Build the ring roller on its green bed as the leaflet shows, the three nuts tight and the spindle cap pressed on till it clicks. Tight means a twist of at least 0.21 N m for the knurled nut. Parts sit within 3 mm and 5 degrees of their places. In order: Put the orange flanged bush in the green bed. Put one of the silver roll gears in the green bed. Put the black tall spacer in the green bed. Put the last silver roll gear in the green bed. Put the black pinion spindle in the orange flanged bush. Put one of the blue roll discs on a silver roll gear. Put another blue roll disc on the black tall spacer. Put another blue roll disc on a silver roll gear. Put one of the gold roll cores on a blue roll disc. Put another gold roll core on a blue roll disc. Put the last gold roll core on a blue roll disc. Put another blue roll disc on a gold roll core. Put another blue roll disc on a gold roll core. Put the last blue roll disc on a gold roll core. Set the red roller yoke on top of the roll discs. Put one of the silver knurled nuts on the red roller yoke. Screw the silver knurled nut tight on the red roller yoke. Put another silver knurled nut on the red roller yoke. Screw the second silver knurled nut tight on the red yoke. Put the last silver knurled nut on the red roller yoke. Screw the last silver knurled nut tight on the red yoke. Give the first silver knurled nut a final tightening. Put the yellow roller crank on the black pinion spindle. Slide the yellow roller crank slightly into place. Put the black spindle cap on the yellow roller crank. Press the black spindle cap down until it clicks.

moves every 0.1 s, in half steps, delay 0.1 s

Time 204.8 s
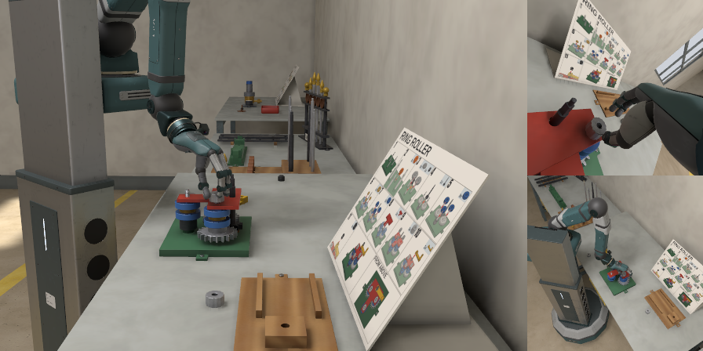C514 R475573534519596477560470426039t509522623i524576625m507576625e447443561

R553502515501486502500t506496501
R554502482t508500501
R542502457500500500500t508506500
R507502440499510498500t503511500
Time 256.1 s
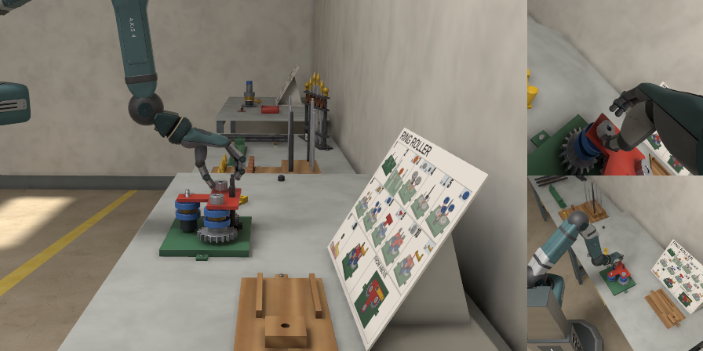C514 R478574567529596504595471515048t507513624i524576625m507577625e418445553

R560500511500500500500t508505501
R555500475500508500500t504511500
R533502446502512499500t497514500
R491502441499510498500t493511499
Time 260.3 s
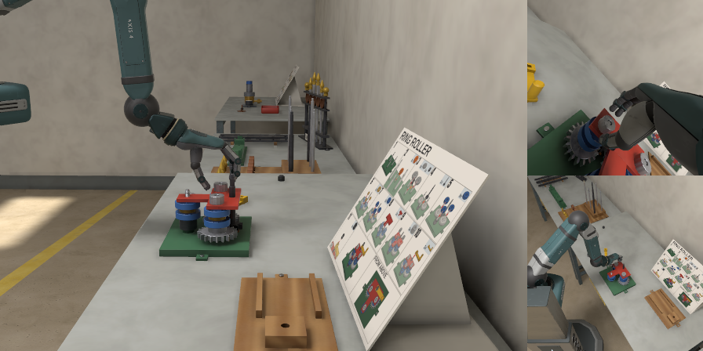C514 R475575565528596501595473518045t514516624i524576625m507577625e418445553

R504504507474478511500
R503504505474476511500
R503504505476476510500
R503504505476476510500
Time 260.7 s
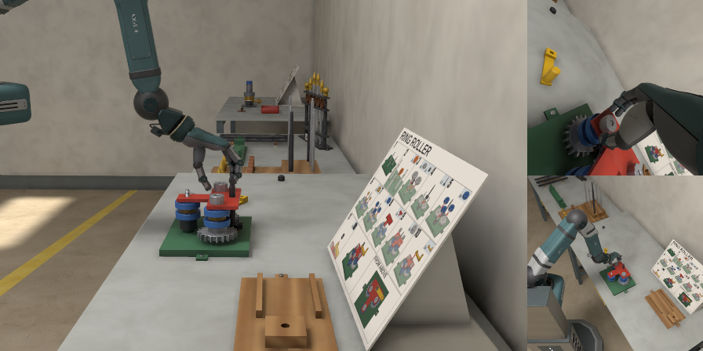C514 R476576565522597487592484537044t515517624i524576625m507577625e416444554

R503504505477476509500
R502504503480478509500
R502504503483482507500
R501502502491488505500
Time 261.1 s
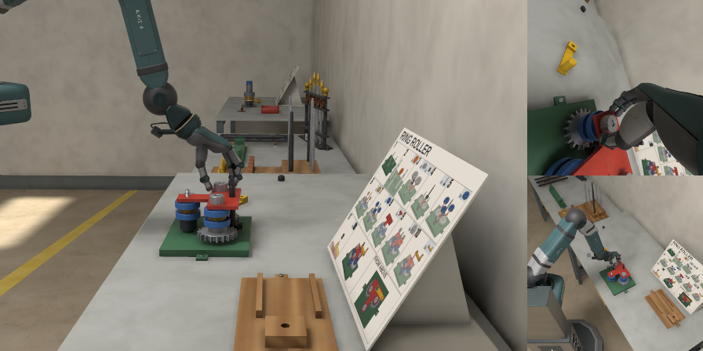C514 R476577566519595474584498554044t515517624i524576625m507577625e416443556

R498500501497496502500
hold
R500500500
Rt500505500i500495500m500495500
hold
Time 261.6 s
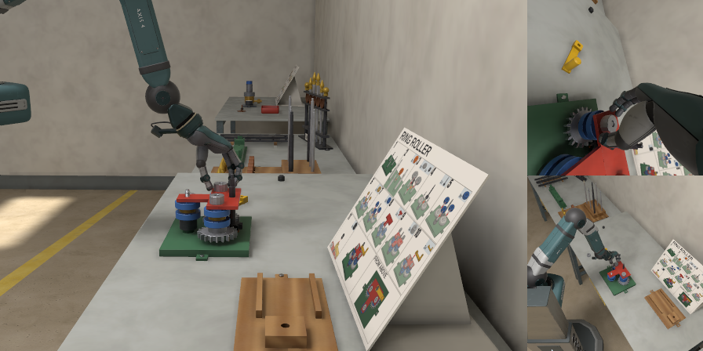C514 R476577566518594473583500556044t515517624i524576625m507577625e415443556

Rm500495500
Rt500504500i500496500m500495500
Ri500496500m500495500
Rt500504500i500496500m500495500
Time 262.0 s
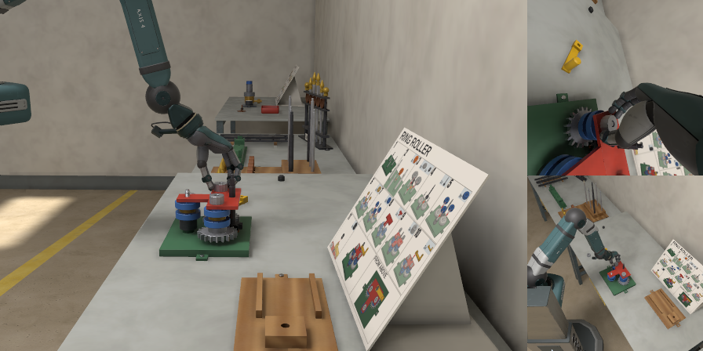C514 R476577566518594473583500555034t515522624i524571625m507571625e416443556

Rt500499500i500495500m500495500
Ri500495500m500495500
Ri500495500m500495500
Ri500494500m500501500
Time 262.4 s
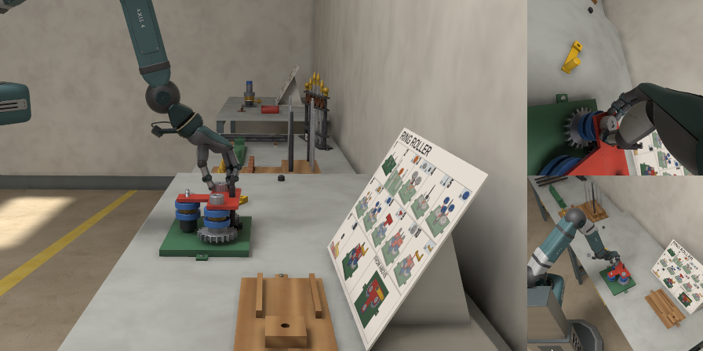C514 R476576566519594473583499555030t515521624i524567626m507564626e415443556

Ri499494500m500501500
Ri499493500
Ri499491499
Ri500494499
Rt501509499i499495498m500496499
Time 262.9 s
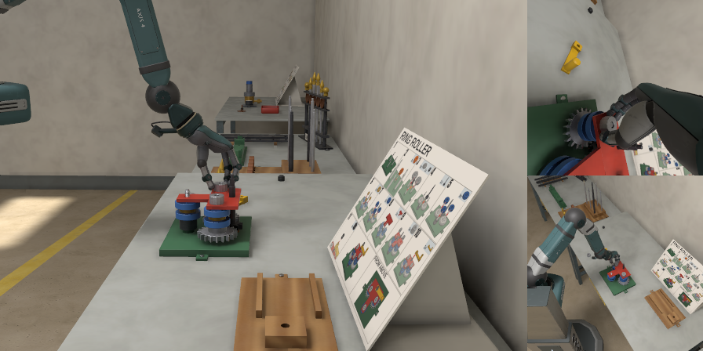C514 R476576566519594473583499555028t515520624i524562626m507565626e415443556

Rt501517497i499492497m499493497
Rt502522495i498489496m499490496
R500504496505508501500
R501504495511516503500t501521495i498487496m500490497
R501502495515522505500
R500502493517524506500
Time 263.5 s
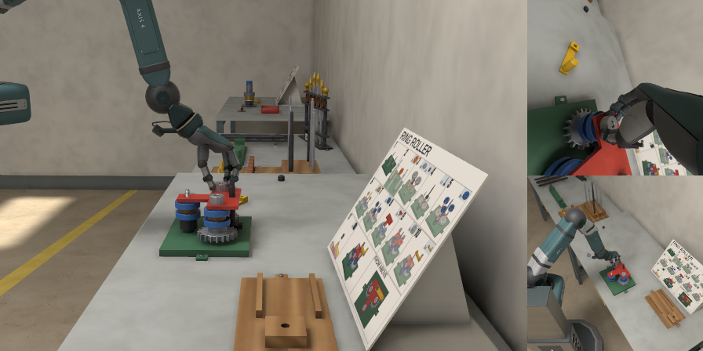C514 R476576566517596476586498551023t514524624i524561626m506563625e416443556

R502502492520528507500
R500502493522530506500
R501502495521530504500t504520495m499490496
R501504495521528504500
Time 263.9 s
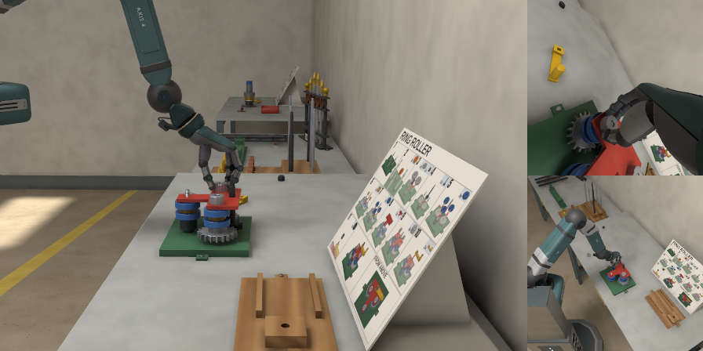C514 R476576566509599487594496534023t513524624i525561626m507564625e416442554

R500504493521530504500
R500502493522530506500
R501502495522530506500
R500502496521530504500
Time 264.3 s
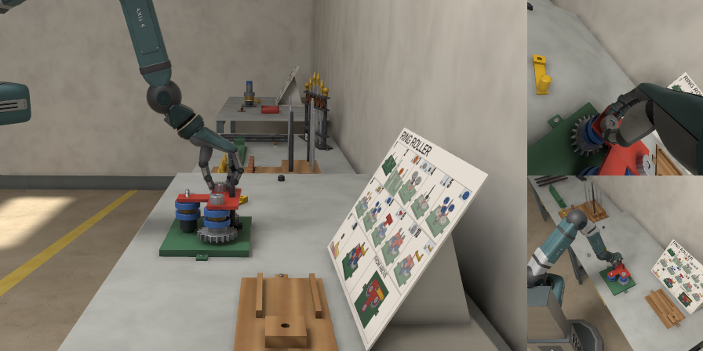C514 R476576565505600500599495514022t514525624i525561626m506563625e416443553

R500502496523530503500t505519495i496486495
R500504496521528504500
R499504494518526503500
R499502494515520503500t507520495
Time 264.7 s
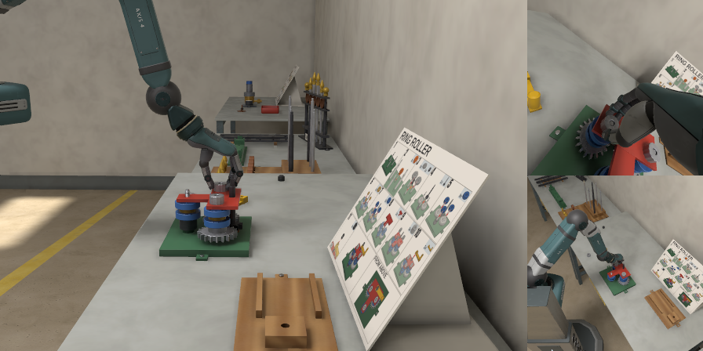C514 R476577565503599514600498493022t513524624i525561626m506563625e416443552

R498502497510514501500
hold
R499502498
hold
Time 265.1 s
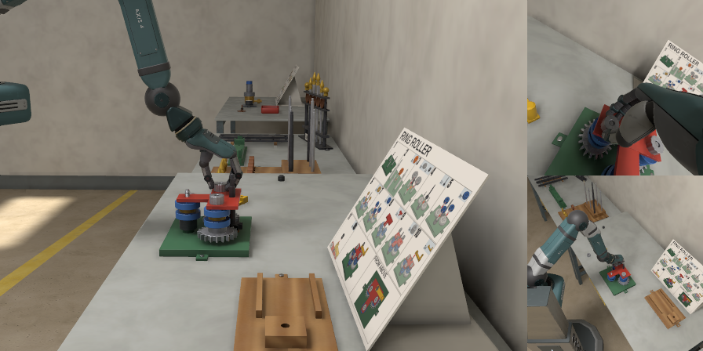C514 R476577565504598521599499484023t513524624i525561626m506563625e416443551

Rt506515496i497489496m500493497
Rt502505499i499496499m500497499
Rt500499500i500501500m500501500
Rt500497500i500503500m500503500
Rt500495500i500505500m500505500
Rt502490500i499514499m500512500
Rt502495500i500515498
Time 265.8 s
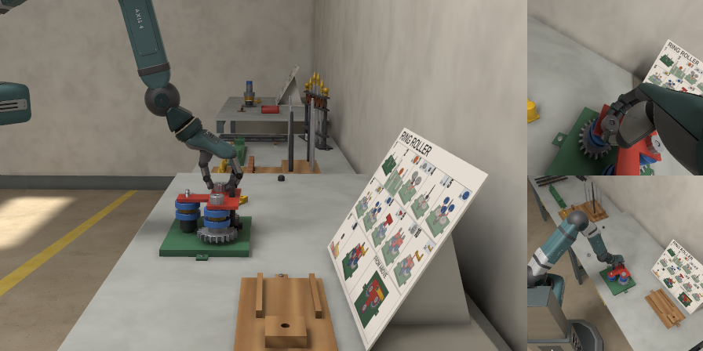C514 R476577565504598521599500484029t512521624i525565626m506566625e416443551

Rt502499500i499509499
Rt501503500i499502500m500504501
hold
Ri500498500m501501501
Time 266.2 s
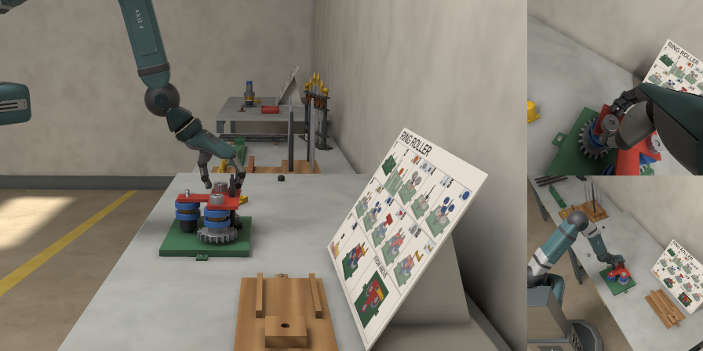C514 R476577565504598521599500483044t515518624i524577626m506577625e416443551

hold
R500500500498498501500
R499500503493490500500
R500502504485480497500m500499500
R500500504479474496500
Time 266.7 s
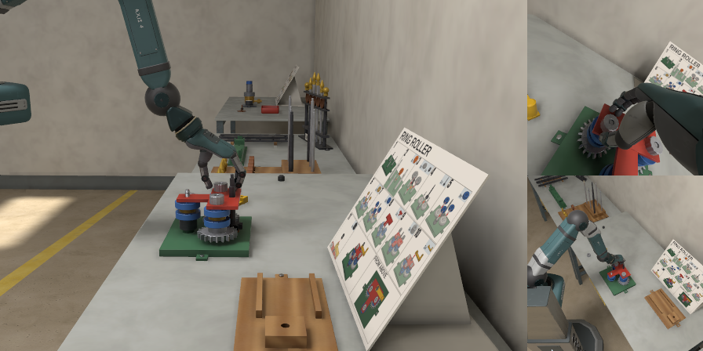C514 R476577565503598518599499488043t515518624i524575625m507577626e416443551

R500500504479470496500
R499500505476470495500m499499500
R499500505476468495500
R499500505476468495500
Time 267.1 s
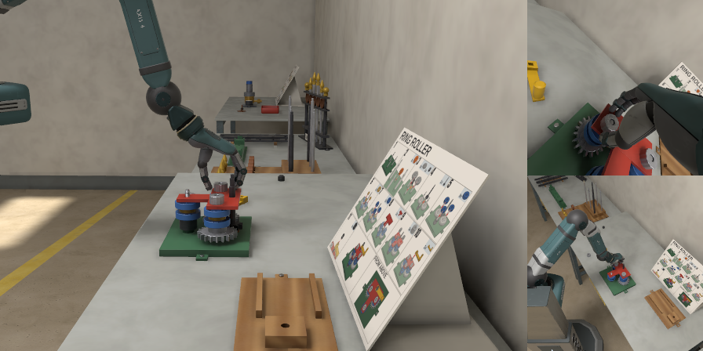C514 R476577565504600503599496510042t515518624i524575625m506576626e416443553

R499500505478470494500
R499500505478470494500
R499500505476470495500
R499500505476470495500
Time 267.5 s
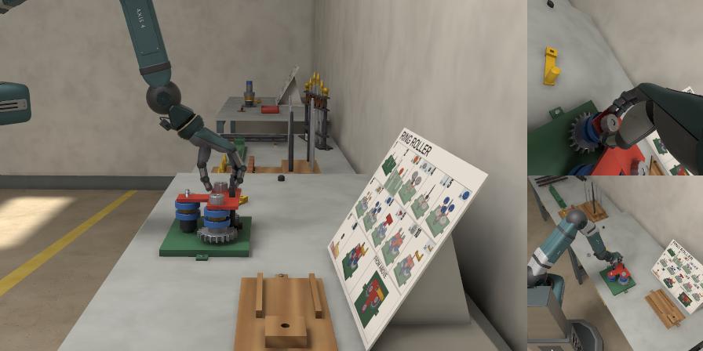C514 R476577565509599488595495532042t515518624i524575625m506576626e416443554

R498500504476470495500
R498500504478472494500
R498500504481476495500
R499502503489486497500
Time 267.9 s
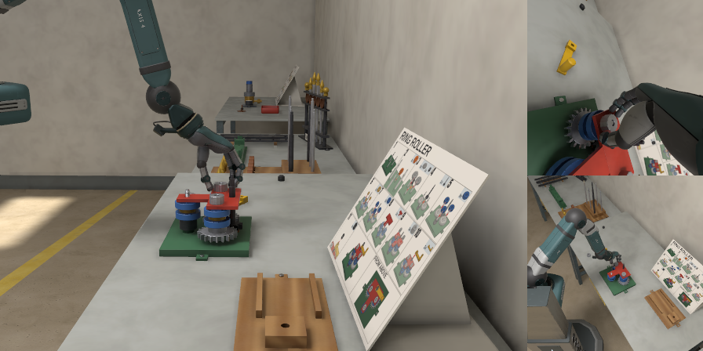C514 R476577565517595475586499552042t515518624i524575625m506576626e416443555

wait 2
R500500500500500500500
Rt500505500i500495500m500494499
Rm500494500
hold
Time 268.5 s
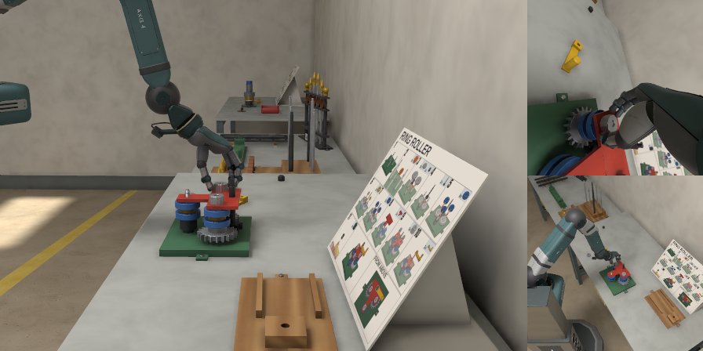C514 R476577566519594473583500555038t515520624i524574625m506573625e416443556

Rt500499500i500495500m500495500
R499502498i500495500m500495500
Ri500494500m500495500
Ri500494500m500495500
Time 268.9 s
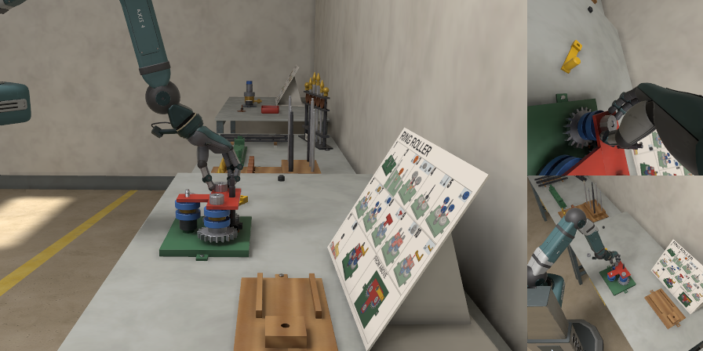C514 R476577566519594473583499555033t515521624i524571626m506567625e416443556

Ri500493500m501495500
Ri499492499m501495500
Ri499491499m500500499
Ri499490499
hold
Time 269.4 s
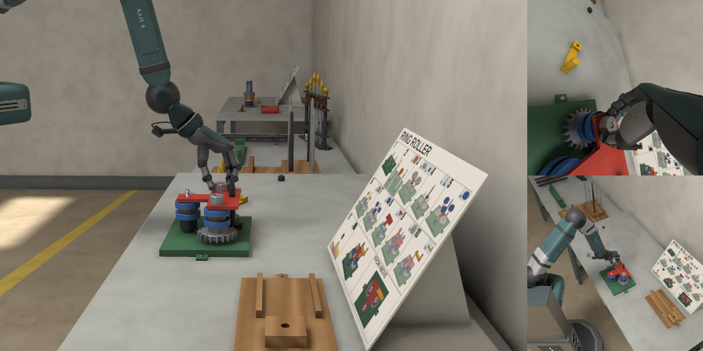C514 R476576566519594473583499555030t515520624i524567626m507563626e415443556

Ri499490499
Ri500491499
Rt501507499i499495498m500498499
Rt501516497i498491496m500494498
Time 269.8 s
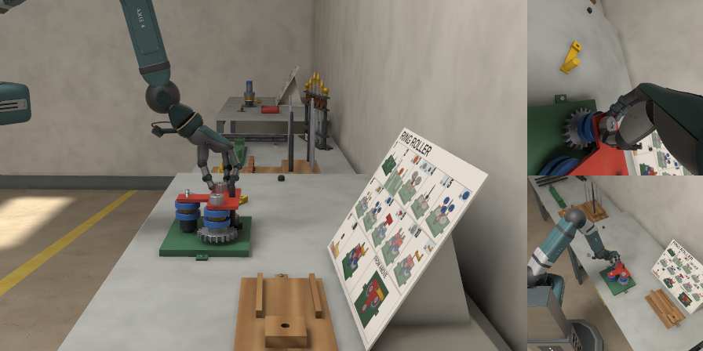C514 R476576566519594473583499555027t515520624i525561627m506564625e415443556

Rt502524494i497487494m500490496
Rt502524494i497486495
Ri497485495m499489496
R498504497504506502500
R499502494510514506500
R500502493517522506500
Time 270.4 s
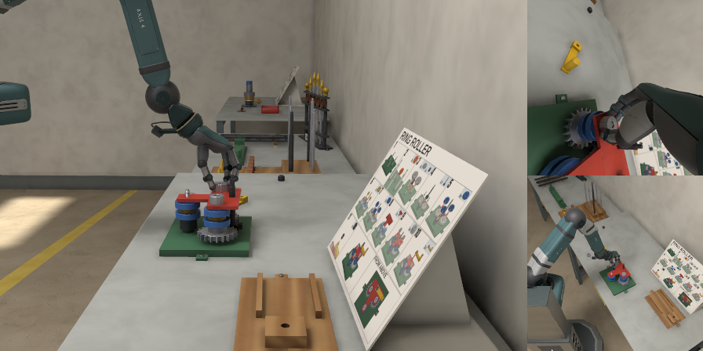C514 R476576566518595474584499554023t515523624i524561626m506563625e415443556

R500502493519526505500
R499502491521528504500
R499502491522530506500
R499502491522530506500t507522494
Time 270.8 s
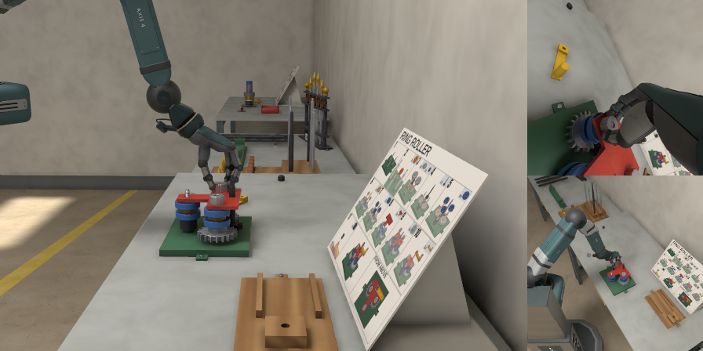C514 R476576566511598484592496539023t511524624i524561626m506563625e416443555

R499502491522530506500
R498502489522530506500
R498502489522530506500t510522494m500488495
R498502489522530506500
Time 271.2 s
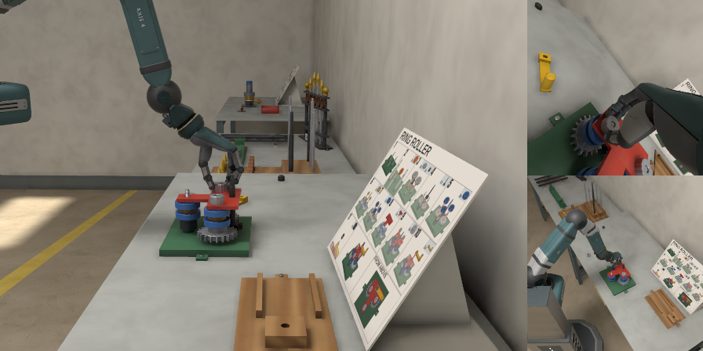C514 R476577566506600497598495519022t509525624i524560626m506564625e416443554

R498502489522530506500t512521494
R498502489522530506500
R498502489521530504500t513521494i497485494m499487495
R498504489518528503500
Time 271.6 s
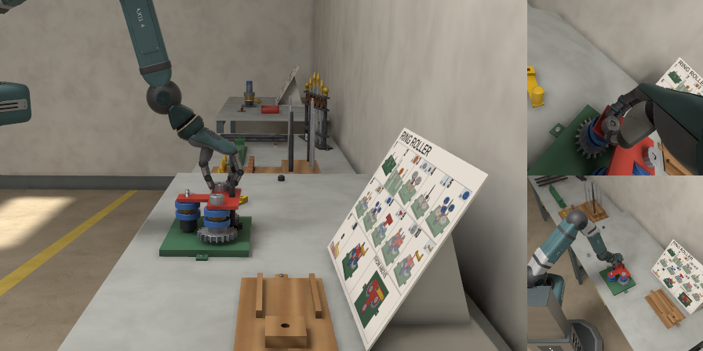C514 R476576566503599511600497499022t509525623i524560626m506564625e416443552

R497502490516524504500t515522494
R498502492
hold
R498502492503504501500
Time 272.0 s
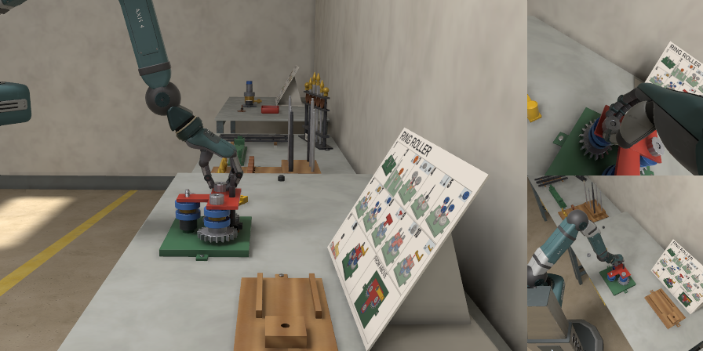C514 R476577566503598520599500485022t516525624i525559626m506564625e416443552

hold
hold
Rt505516496i497490496m500490496
R496496493t502506499i499497499m500496499
R496476493t500499500i500501500m500501500
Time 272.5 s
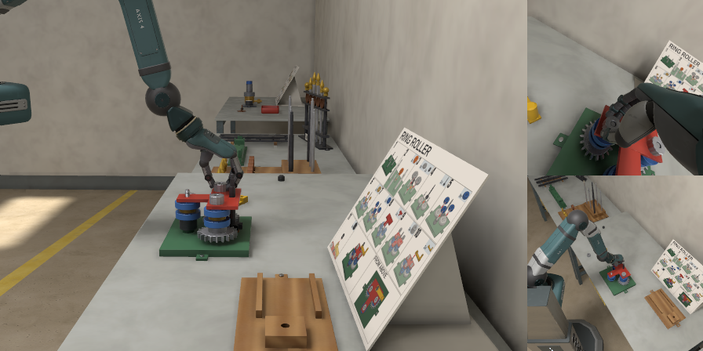C514 R476576566504598521599500484022t516525624i525560626m506565625e416443552

R495454499500500500500t500497500i500503500m500503500
R488442519497492499500t500495500i500504500m500504500
R480450544496484500500t499491500i500516499m500510500
R473484572493476500500t499495500
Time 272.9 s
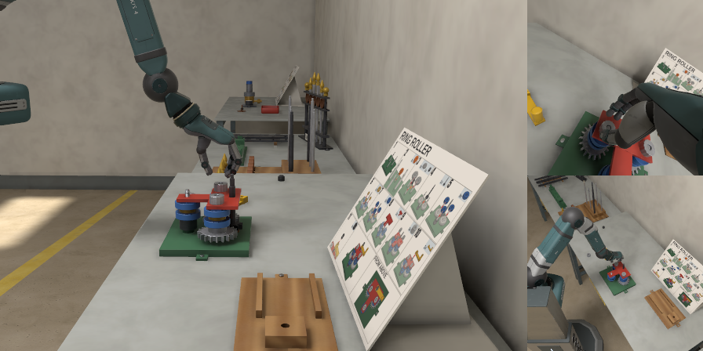C514 R475568568503598520599499488030t516521624i525564626m506568625e412437552

R467516589493468500500i499510499m500506500
R462536597493466500500
R463538598492466498500
R460542598492464498500
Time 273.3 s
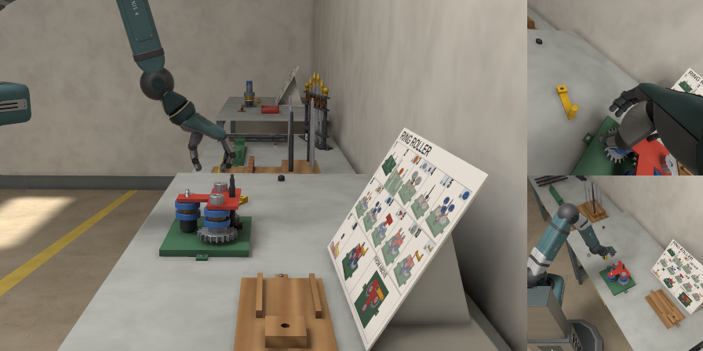C514 R468571585500599515600499510044t515517624i524576625m506576625e410437560

R460542598492464498500
R461540599492466498500
R460540598492466498500
R460540598494466497500
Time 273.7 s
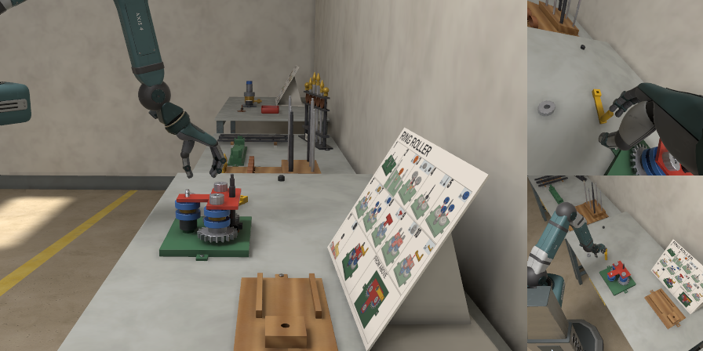C514 R460580604498600508594499534044t515517624i524576625m506576625e411443573

R459540596494468497500
R462536589494470497500
R468532579495472499500
R475526564495478499500
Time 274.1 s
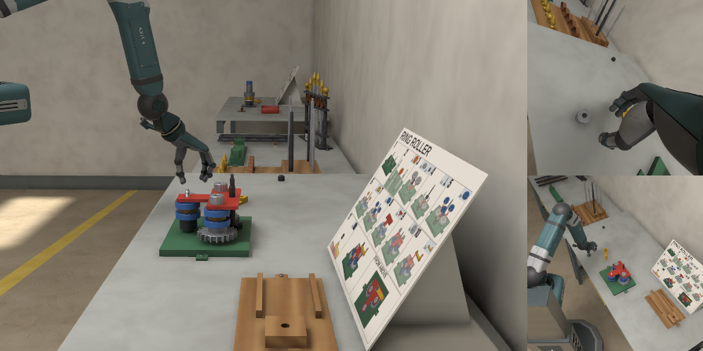C514 R453588622499600502584499555044t515517624i524576625m506576625e409451585

R479520547497484499500
R486510527499492498500
hold
hold
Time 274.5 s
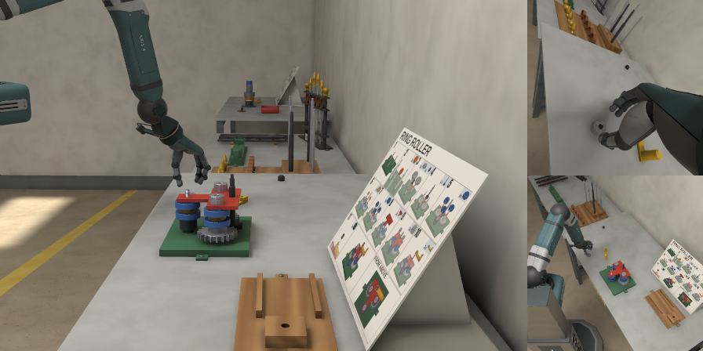C514 R449591630500600500578500563044t515517624i524576625m506576625e407455591

hold
R502516503500500500500
R502532503
R502542503
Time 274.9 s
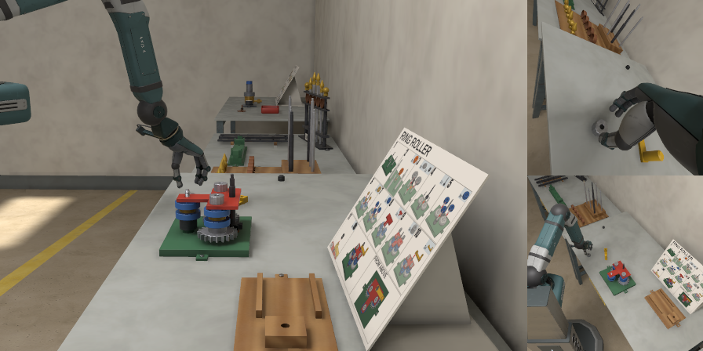C514 R449593630500600500578500563044t515517624i524576625m506576625e408456592

R501540502
R500534500
R500524500
hold
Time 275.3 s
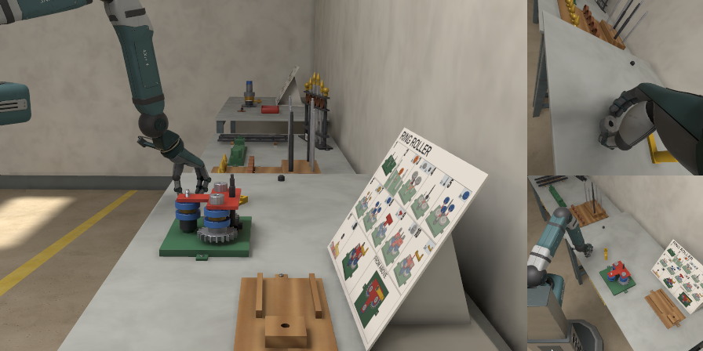C514 R449601631500600500578500563044t515517624i524576625m506576625e410464594

hold
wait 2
Rt500505500i500496500m500496500
hold
Ri500496500m500496500
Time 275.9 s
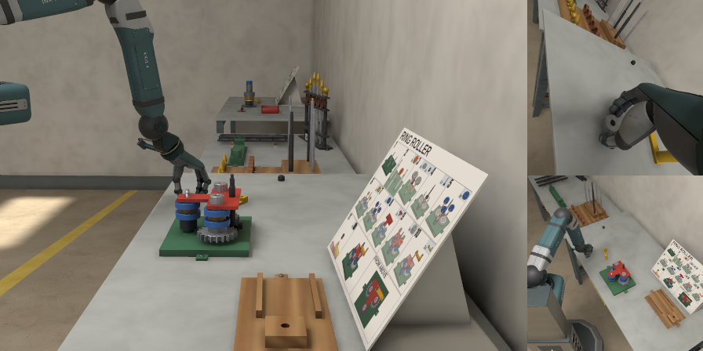C514 R449601631500600500578500563040t515519624i524574625m506574625e410464594

Rt500504500i500496500m500496500
Rm500496500
Rt500503500i500496500m500496500
Rt500503500i500497500m500496500
Rt500503500i500497500m500496500
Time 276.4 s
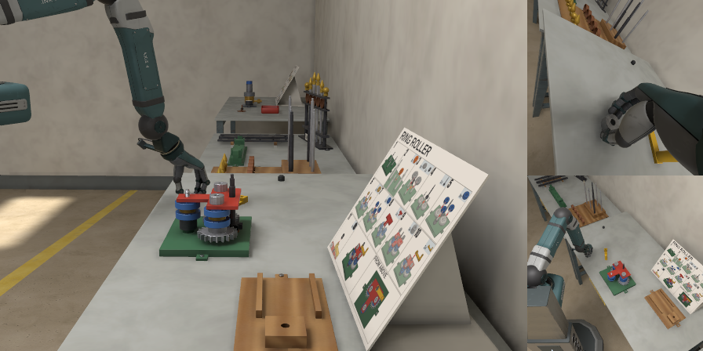C514 R449601630500600500578500563029t516524624i524569625m506568625e410464594

Rt499498500i500497500m500496500
Ri500497500m500501500
Ri500497500
Ri500496500
Ri500501500m500499500
Rt501506499i499499499m500497499
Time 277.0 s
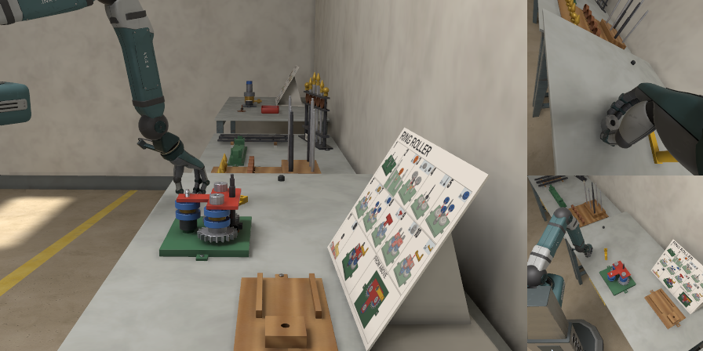C514 R449601631500600500578500563029t515522624i524564625m506568625e410464594

Rt501510498i499498499m500495498
Rt501508499i499498500m500497499
R502496499m500497499
R500476493t500507499i500496499m500496499
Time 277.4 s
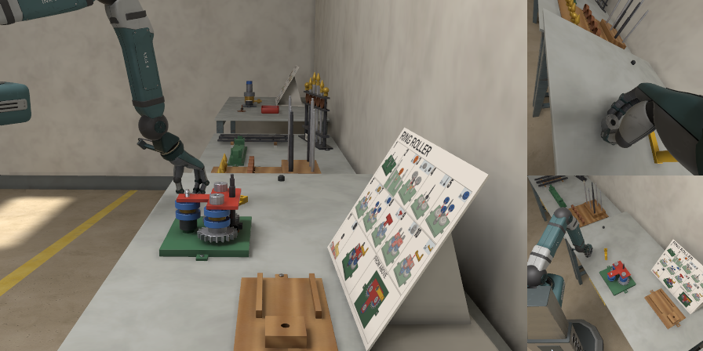C514 R449601630500600500578500563025t515525624i523565625m506566625e410464594

R502452483500504500500t500509498i500495498
R505438458500508500500
R509438432500512500500t501511498i499494499m500494499
R512446410500518500500t501513497m500493498
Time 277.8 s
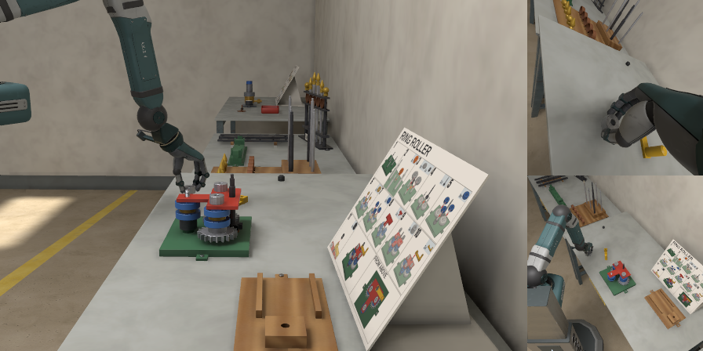C514 R450592625500600500580500560025t515525624i524564625m506566625e409453588

R512456398500522500500t501514497i499493499
R512462391498522501500i499492498m500492497
R514462390498524501500t501515497
R513462388498524501500
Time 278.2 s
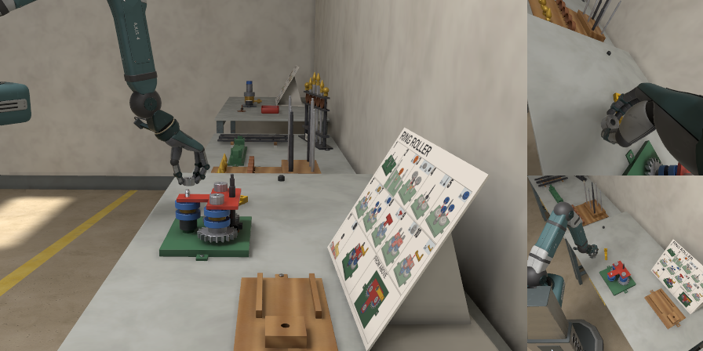C514 R452584607500600501587499549024t515525624i524564625m507565625e410446579

R515462387500526500500
R515462387500526500500
R515462387498526501500
R515462387498526501500
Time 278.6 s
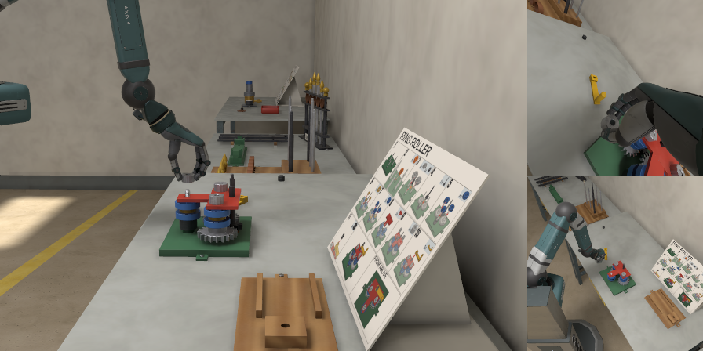C514 R455576585500600501595499532024t515525624i524563625m507565625e409438565

R513464388500528500500
R513468395500526500500
R512478405500524500500
R510500427498518501500
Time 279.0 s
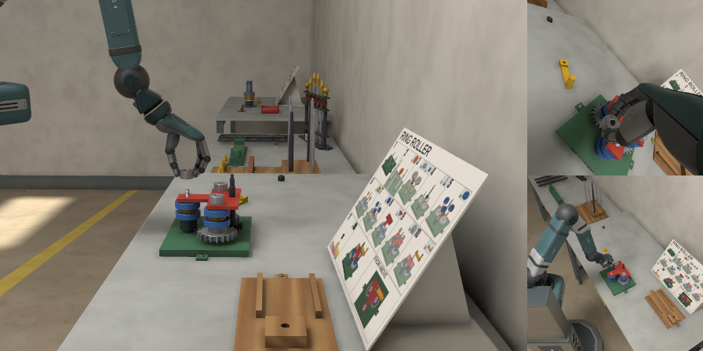C514 R457569563500600501599500514024t515525624i524563625m507565625e406431552

R507520449498512501500
R504520472
hold
hold
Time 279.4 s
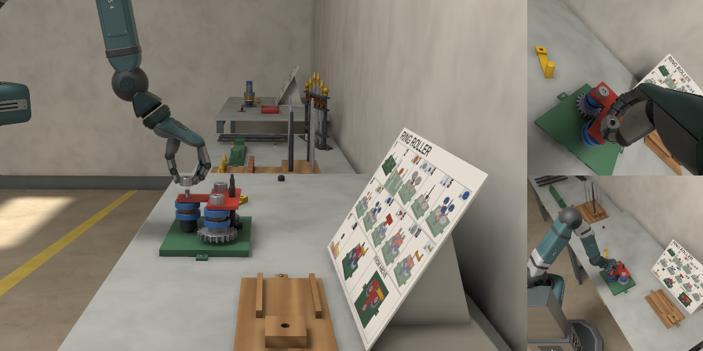C514 R458571552500600500600500504024t515525624i524563625m507565625e408433546

R500500500
hold
R500506500502502499500t502516496m499492497
R500508500
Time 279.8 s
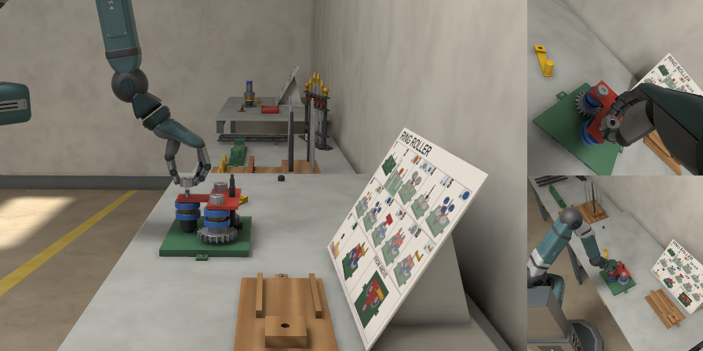C514 R458571552500600500600500504024t515525624i524563625m507565625e408433546

R500510500502502499500
R500510500
R500512500
R500512500
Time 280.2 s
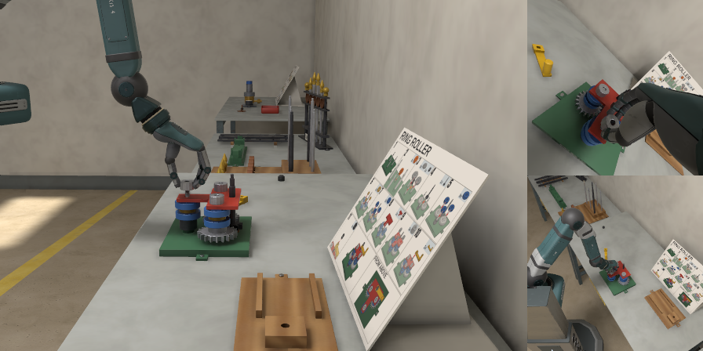C514 R458573552500600501600499503024t515525624i524563625m506565625e410435546

R500512500
R500510500
hold
R500502500
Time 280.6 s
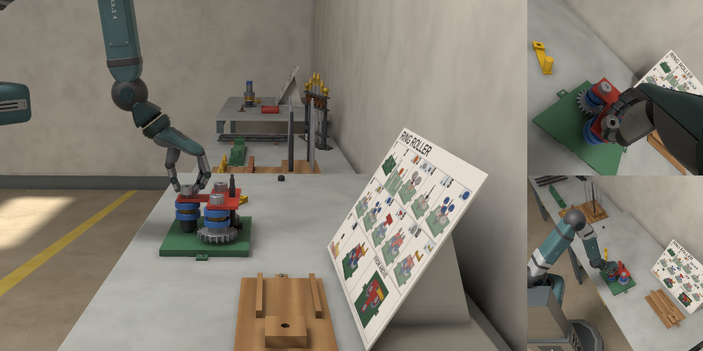C514 R459575552500600501600499503024t515525624i524563625m506565625e412437546

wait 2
Rt502512497i499494498m500494498
Rt500504499i500498499m500498499
Rt500499500i500501500m500501500
Rt500497500i500503500m500503500
Rt500495500i500505500m500505500
Rt500491500i500513500m500512500
